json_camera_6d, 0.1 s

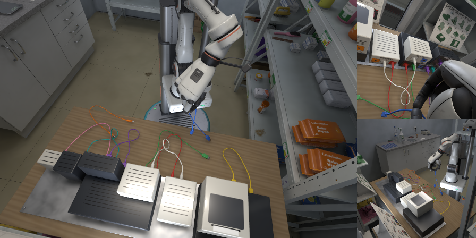R 65 -49 714, 2 45 89, -72 63 -30, 0, tips 24 57 155, 26 75 158, 10 64 89, -14 61 79, -31 60 72. Base. Camera 810, 5 -57 -82
{"arm": {"position": [0.065, -0.049, 0.714], "rotation": [0.694, 0.638, -0.332, -0.720, 0.626, -0.300], "gripper": 0.000, "thumb": [0.024, 0.057, 0.155], "index": [0.026, 0.075, 0.158], "middle": [0.010, 0.064, 0.089], "ring": [-0.014, 0.061, 0.079], "little": [-0.031, 0.060, 0.072]}, "base": [0.000, 0.000, 0.000]}

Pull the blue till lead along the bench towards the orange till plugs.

{"arm": {"position": [0.034, -0.050, 0.717], "rotation": [0.643, 0.670, -0.370, -0.765, 0.580, -0.280], "gripper": 0.000, "thumb": [0.025, 0.064, 0.151], "index": [0.027, 0.068, 0.154], "middle": [0.009, 0.064, 0.090], "ring": [-0.014, 0.061, 0.080], "little": [-0.030, 0.060, 0.072]}, "base": [0.000, 0.000, 0.000]}
